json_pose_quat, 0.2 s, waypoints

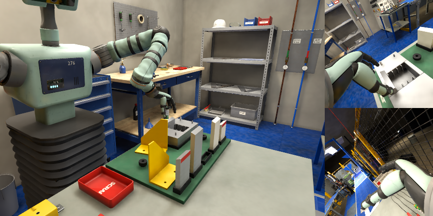R 387 -235 523, 82 57 -7, 57 -82 -2, 81, tips 13 -10 103, 18 89 104, 3 90 105. L 453 245 114, 34 0 -94, -6 -100 -2, 43, tips 12 -1 104, 12 -76 105, 5 -36 62. Base. Camera 880 -461 401, -53 80 -30, 83 55 0
{"right": {"position": [0.387, -0.235, 0.523], "rotation": [0.208, -0.702, -0.212, -0.648], "gripper": 0.081, "thumb": [0.013, -0.010, 0.103], "index": [0.018, 0.089, 0.104], "middle": [0.003, 0.090, 0.105]}, "left": {"position": [0.453, 0.245, 0.114], "rotation": [0.006, -0.985, 0.030, -0.172], "gripper": 0.043, "thumb": [0.012, -0.001, 0.104], "index": [0.012, -0.076, 0.105], "middle": [0.005, -0.036, 0.062]}, "base": [0.000, 0.000, 0.000]}

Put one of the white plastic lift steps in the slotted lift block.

{"left": {"position": [0.482, 0.253, 0.118], "rotation": [-0.012, -0.980, 0.133, -0.150], "gripper": 0.026, "thumb": [0.012, -0.013, 0.104], "index": [0.012, -0.063, 0.105], "middle": [0.005, -0.037, 0.062]}}
